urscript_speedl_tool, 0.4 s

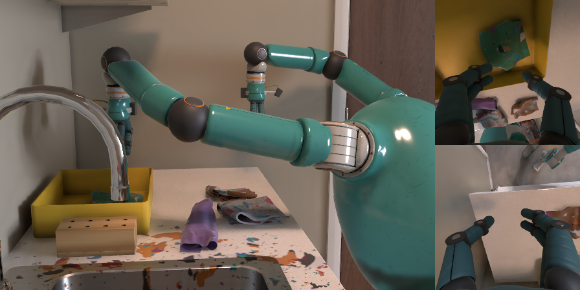R 117 264 1653, 0 100 0, 7 0 -100, 45, tips 0 -32 146, 12 31 146, -12 30 146. L -243 273 1347, 1 100 10, 13 -10 99, 51, tips 0 35 146, 12 -33 146, -12 -33 147. Base. Camera 412, 0 18 98, 100 1 0

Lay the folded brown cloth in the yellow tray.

speedl(in_tool([0.000, 0.000, 0.000, 0.00, 0.00, 0.00]), a=5) # right
rq_move(164) # right
set_thumb([0.000, 0.000, 0.000]) # right
set_index([0.000, 0.000, 0.000]) # right
set_middle([0.000, 0.000, 0.000]) # right
speedl(in_tool([-0.050, 0.028, 0.000, -0.07, -0.06, 0.43]), a=5) # left
rq_move(142) # left
set_thumb([0.000, 0.000, 0.000]) # left
set_index([0.000, 0.000, 0.000]) # left
set_middle([0.000, 0.000, 0.000]) # left
set_base([0.000, 0.000, 0.000])
